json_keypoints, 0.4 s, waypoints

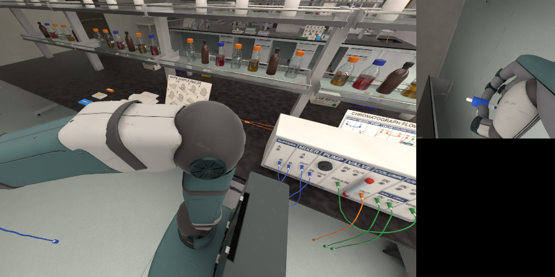R 545 257 1331, 54 84 5, 71 -42 -57, 1, tips 18 34 106, 20 56 108, 7 45 63. Base. Head -66 46. Camera -25 99 1559, 28 -64 -72, -91 -41 0
{"arm": {"points": [480.0, 156.2, 1324.8, 537.8, 261.2, 1337.4, 552.9, 252.1, 1325.2], "thumb": [17.7, 34.2, 106.1], "index": [19.7, 56.1, 108.4], "middle": [6.7, 45.2, 62.6]}, "base": [0.0, 0.0, 0.000], "head": [-1.149, 0.798]}

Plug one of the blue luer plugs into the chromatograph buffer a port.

{"arm": {"points": [478.5, 155.9, 1325.5, 536.6, 260.6, 1337.8, 550.8, 252.2, 1326.4], "thumb": [18.6, 41.3, 102.1], "index": [20.6, 46.9, 103.2], "middle": [6.7, 45.2, 62.7]}, "base": [-100.7, 0.3, -0.007], "head": [-1.147, 0.798]}
